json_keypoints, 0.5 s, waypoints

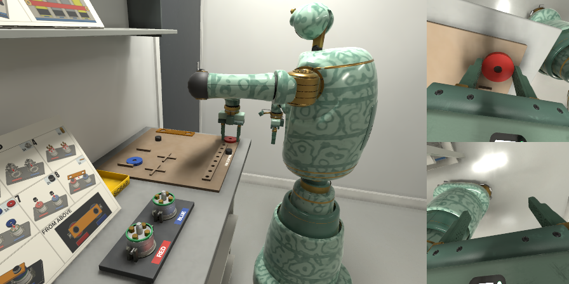R 286 -295 767, 0 0 -100, 28 -96 0, 110. L 382 82 874, 0 0 -100, -97 -26 0, 57. Base. Camera -87 1119 1331, 43 -81 -39, -88 -48 3
{"right": {"points": [286.0, -294.4, 887.3, 268.1, -232.5, 767.0, 304.0, -357.4, 767.5]}, "left": {"points": [382.2, 81.5, 994.2, 344.9, 72.1, 874.2, 418.9, 91.9, 874.1]}, "base": [0.0, 0.0, 0.000]}

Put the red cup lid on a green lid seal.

{"right": {"points": [285.8, -294.3, 887.4, 268.0, -232.4, 767.1, 303.9, -357.3, 767.7]}, "left": {"points": [380.7, 90.3, 1027.1, 348.5, 82.2, 907.1, 412.8, 99.4, 907.1]}}
